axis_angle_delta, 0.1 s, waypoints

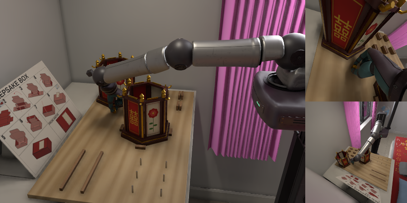R 711 -196 39, 19 -2 -98, -51 -86 -8, 2, tips 15 35 125, 16 61 126, 7 43 74, -10 40 66, -22 39 59. Base. Camera 382 906 696, 12 -87 -48, -99 -13 0

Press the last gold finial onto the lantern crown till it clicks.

position: 0.0 0.0 0.0; rotation: 0.71 -0.21 -0.67 0.8; gripper: 0.0; thumb: 0.1 1.1 -0.4; index: 0.1 -1.0 -0.4; middle: 0.0 0.0 -0.3; ring: 0.0 0.0 -0.3; little: 0.1 0.0 -0.3
base: -0.1 -0.1 0.0
